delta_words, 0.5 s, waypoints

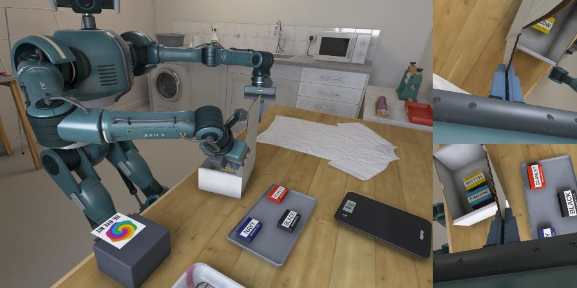R 61 357 610, 34 77 54, 85 -1 -52, 2. L 163 332 901, -2 98 -21, -99 1 12, 2. Base. Camera 506, 1 44 90, 100 -3 0

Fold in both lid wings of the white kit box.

R left 16 away 16 cw 21 open 2 L left 20 near 2 ccw 21 tipleft 1 open 2 B500500500
